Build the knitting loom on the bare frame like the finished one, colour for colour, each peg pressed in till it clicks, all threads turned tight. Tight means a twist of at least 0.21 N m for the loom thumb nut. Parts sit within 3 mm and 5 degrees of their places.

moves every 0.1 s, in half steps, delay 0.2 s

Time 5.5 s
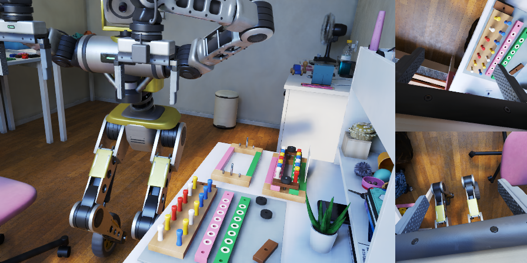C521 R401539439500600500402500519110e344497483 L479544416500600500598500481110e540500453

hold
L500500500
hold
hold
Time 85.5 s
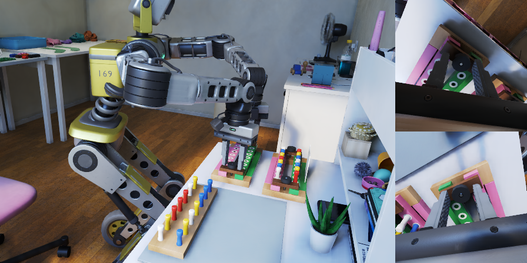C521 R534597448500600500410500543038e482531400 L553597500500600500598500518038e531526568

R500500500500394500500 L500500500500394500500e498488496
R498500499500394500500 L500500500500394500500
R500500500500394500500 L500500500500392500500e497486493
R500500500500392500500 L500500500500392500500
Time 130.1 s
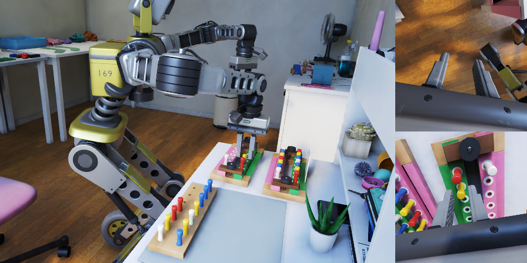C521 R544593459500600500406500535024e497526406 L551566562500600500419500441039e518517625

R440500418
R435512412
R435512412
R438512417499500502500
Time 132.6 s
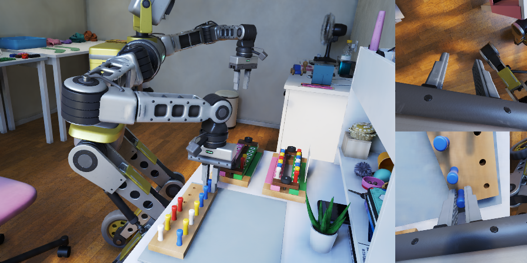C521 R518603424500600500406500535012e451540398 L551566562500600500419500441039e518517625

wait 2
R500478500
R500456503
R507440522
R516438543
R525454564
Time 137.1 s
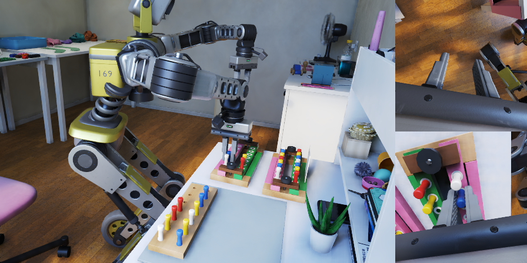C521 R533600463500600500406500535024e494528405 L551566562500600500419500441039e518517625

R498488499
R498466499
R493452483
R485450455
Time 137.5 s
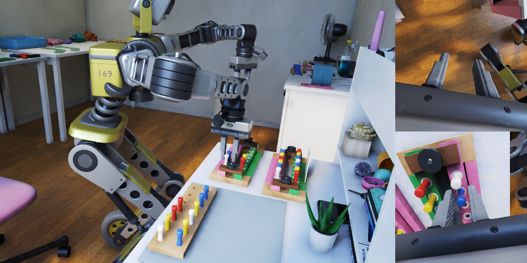C521 R533598463500600500406500535024e494528405 L551566562500600500419500441039e518517625

R474466430
R468488414
R467502408
R465504407
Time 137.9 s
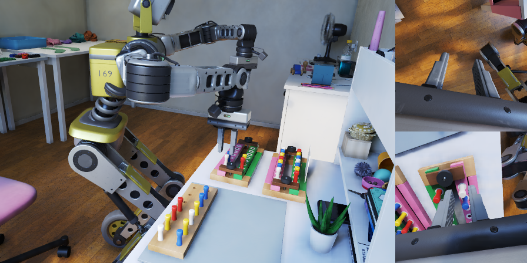C521 R529589452500600501406500535024e482529400 L551566562500600500419500441039e518517625

R465506407
R466506405e413542505
R467506411
R471506420
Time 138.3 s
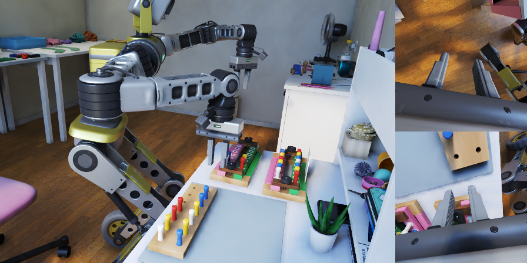C521 R521590432500600501406500535024e460537397 L551566562500600500419500441039e518517625

R478510441
R487518466
R494520484
hold
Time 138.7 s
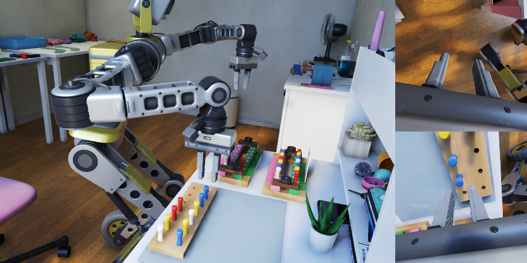C521 R515592417500600501406500535024e446543399 L551566562500600500419500441039e518517625

hold
hold
R500512500
R500526500
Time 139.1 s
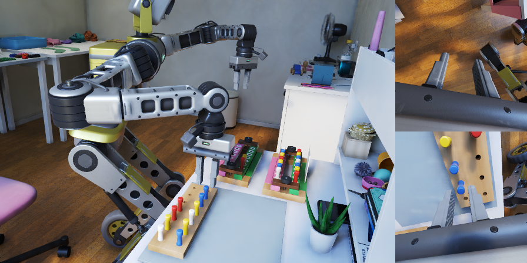C521 R515594416500600500406500535024e445543400 L551566562500600500419500441039e518517625

R500534500
R500532500
R500526500
R500520500
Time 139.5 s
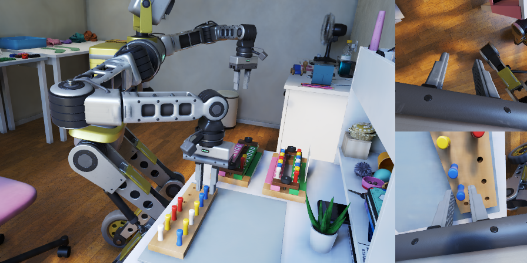C521 R515600416500600500406500535024e445543400 L551566562500600500419500441039e518517625

Re502506501
hold
R500500500
R500500500500500500477
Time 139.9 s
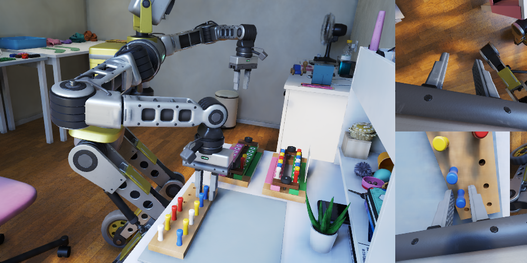C521 R515603416500600500406500535024e445543400 L551566562500600500419500441039e518517625

hold
hold
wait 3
R502478501
R504452505
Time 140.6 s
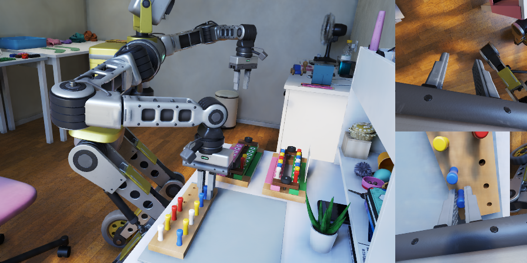C521 R515603416500600500406500535012e445543400 L551566562500600500419500441039e518517625

R514440525
R528440547
R542458569
R550480582
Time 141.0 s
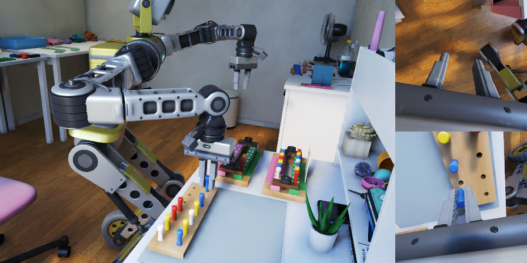C521 R516595418500600500406500535012e447542399 L551566562500600500419500441039e518517625

R554490587
R555490588
R555490588
R555490588e604454527
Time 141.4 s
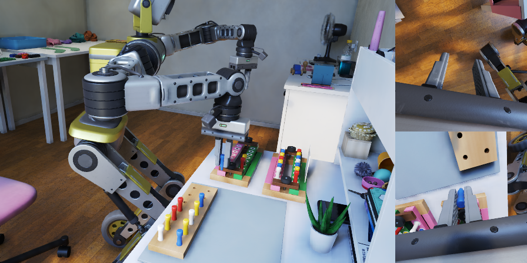C521 R527588434500600500406500535012e465535397 L551566562500600500419500441039e518517625

R554490587
R554492582
R546508574
R534524556
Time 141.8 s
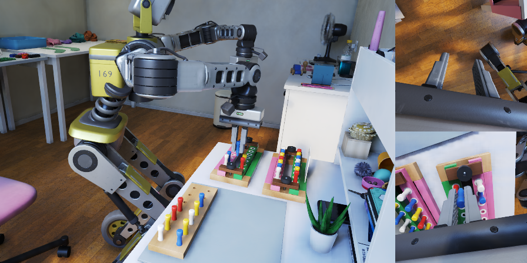C521 R539586453500600500407500535012e488525403 L551566562500600500419500441039e518518625

R518534530
R506534509
R502520501
hold
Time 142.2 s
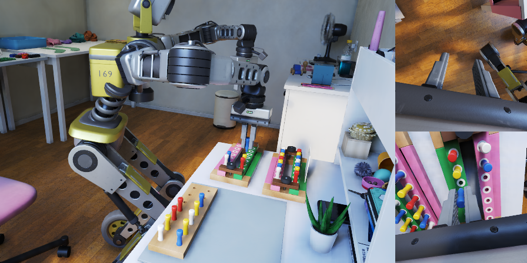C521 R547590466500600500407500535012e502523410 L551566562500600500419500441039e518518625

hold
hold
R498510499
R498520499
R500522500
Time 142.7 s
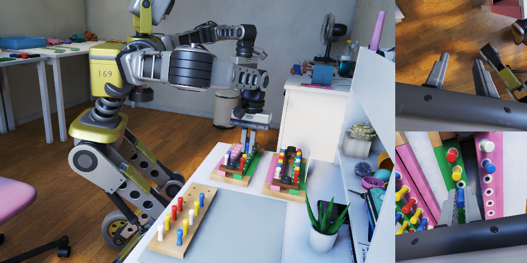C521 R547593466500600500406500535012e503524410 L551566562500600500419500441039e518518625

R500520500
R500516500
R500512500
R500508500
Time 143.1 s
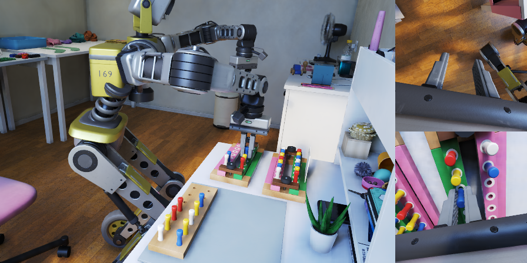C521 R547597466500600500406500535012e503525410 L551566562500600500419500441039e518518625

hold
R500504500
hold
R500506500
R500514500
R500522497
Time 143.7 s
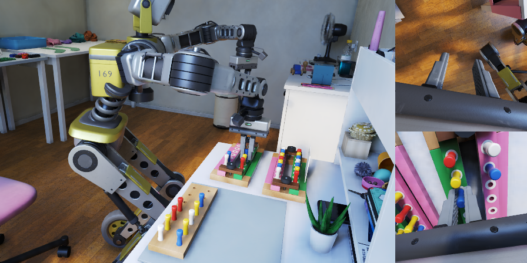C521 R547598466500600500406500535012e503526410 L551566562500600500419500441039e518518625

R500524497
R498522496
hold
R498518496
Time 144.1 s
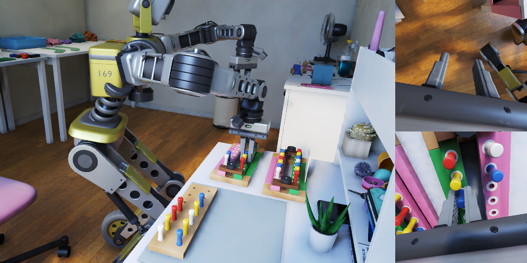C521 R547600466501600500406500535012e504527410 L551566562500600500419500441039e518518625

R498508499
R498500499
R498498499
hold
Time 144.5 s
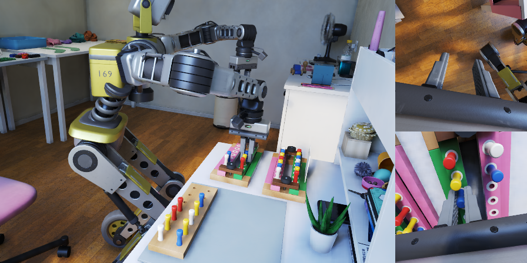C521 R547600466501600501406500535012e503527410 L551566562500600500419500441039e518518625

hold
R500498500
hold
hold
R500500500500500500512
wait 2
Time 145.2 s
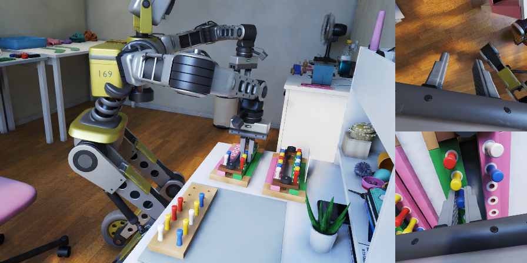C521 R547600465500600500406500535012e503527410 L551566562500600500419500441039e518518625

hold
R500496500
R500476500e499484502
R498454496
R487446474
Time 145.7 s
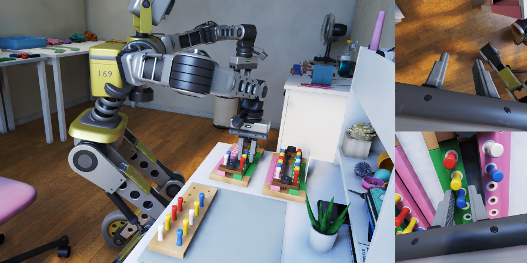C521 R547600465500600500406500535024e503527410 L551566562500600500419500441039e518518625

R471452448
R459472427
R451494414
R450504408
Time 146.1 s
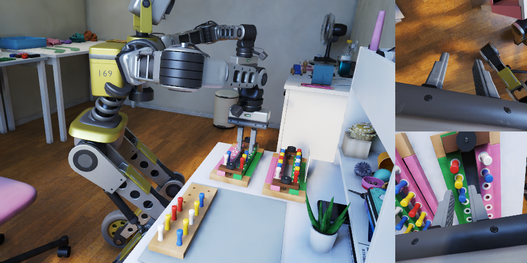C521 R544589460500600501406500535024e496524406 L551566562500600500419500441039e518517625

R451504407
R451506407
R450506408
R450506408e407542500
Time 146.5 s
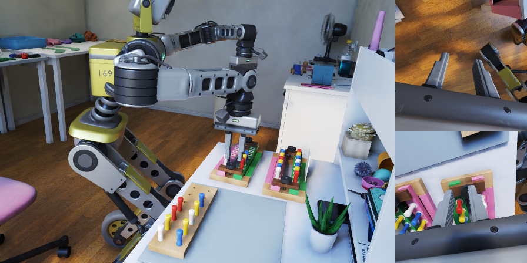C521 R533589440500600501406500535024e474532398 L551566562500600500419500441039e518517625

R450506408e414544508
R450506408
R451506409
R455504414
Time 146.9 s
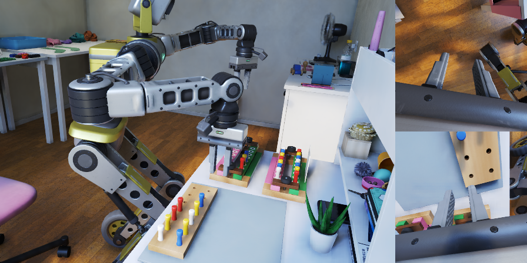C521 R522590420500600501406500535024e453541398 L551566562500600500419500441039e518517625

R460506425e458518514
R473514449e473516510
R487522474
R494516491
